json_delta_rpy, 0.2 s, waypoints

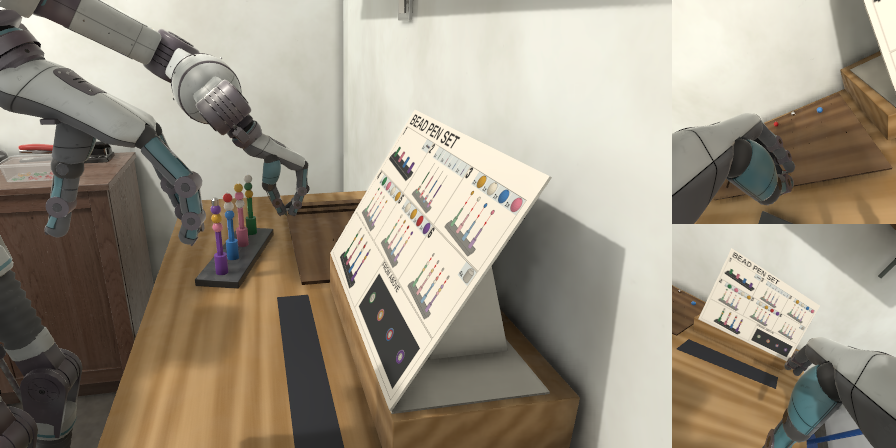R 488 -348 289, 0 0 -100, 100 0 0, 119, tips 21 -14 152, 30 130 154, 6 130 155. L 597 207 109, 0 0 -100, -88 -47 0, 1, tips 22 -45 152, 34 -66 154, 9 -68 154. Base. Camera 720 -845 482, -1 93 -37, 100 1 -1

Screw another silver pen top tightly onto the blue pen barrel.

{"right": {"position": {"x": 0.3, "y": -0.2, "z": -0.4}, "thumb": {"thumb_x": 0.0, "thumb_y": 0.1, "thumb_z": 0.0}, "index": {"index_x": 0.0, "index_y": -0.1, "index_z": 0.0}}, "left": {"position": {"x": -38.3, "y": -23.5, "z": 34.1}, "rotation": {"roll": 0.2, "pitch": 0.5, "yaw": 0.9}, "grip": 0.00, "thumb": {"thumb_x": 0.8, "thumb_y": -6.8, "thumb_z": -2.0}, "index": {"index_x": -1.2, "index_y": 3.9, "index_z": -0.8}, "middle": {"middle_x": -0.3, "middle_y": 2.6, "middle_z": -1.2}}, "base": {"forward": 0.2, "left": 0.0, "turn_left": 0.0}}
